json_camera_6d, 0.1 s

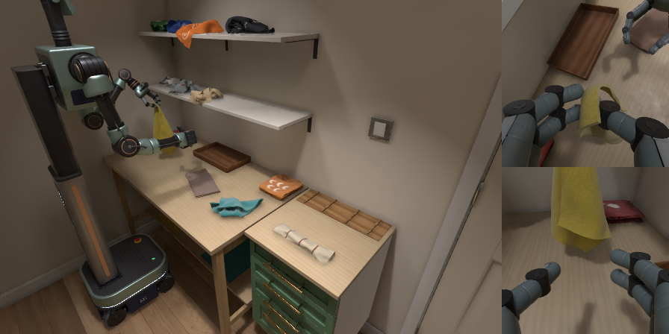R -434 -153 1627, -50 -1 87, 81 -35 46, 51, tips 0 -34 146, 12 33 147, -12 34 147. L -573 -375 1684, 68 66 32, -35 68 -65, 0, tips 0 8 143, 12 -10 145, -12 -8 144. Base. Camera 816, -3 -88 -48
{"right": {"position": [-0.434, -0.153, 1.627], "rotation": [-0.294, -0.938, -0.184, 0.815, -0.346, 0.465], "gripper": 0.051, "thumb": [0.000, -0.034, 0.146], "index": [0.012, 0.033, 0.147], "middle": [-0.012, 0.034, 0.147]}, "left": {"position": [-0.573, -0.375, 1.684], "rotation": [0.646, -0.324, -0.691, -0.350, 0.678, -0.646], "gripper": 0.000, "thumb": [0.000, 0.008, 0.143], "index": [0.012, -0.010, 0.145], "middle": [-0.012, -0.008, 0.144]}, "base": [0.000, 0.000, 0.000]}

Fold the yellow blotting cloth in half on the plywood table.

{"right": {"position": [-0.436, -0.154, 1.631], "rotation": [-0.293, -0.936, -0.193, 0.817, -0.350, 0.458], "gripper": 0.050, "thumb": [0.000, -0.034, 0.146], "index": [0.012, 0.033, 0.147], "middle": [-0.012, 0.034, 0.147]}, "left": {"position": [-0.571, -0.375, 1.680], "rotation": [0.673, -0.395, -0.625, -0.297, 0.629, -0.718], "gripper": 0.000, "thumb": [0.000, -0.011, 0.132], "index": [0.012, 0.007, 0.138], "middle": [-0.012, 0.007, 0.137]}, "base": [0.000, 0.000, 0.000]}
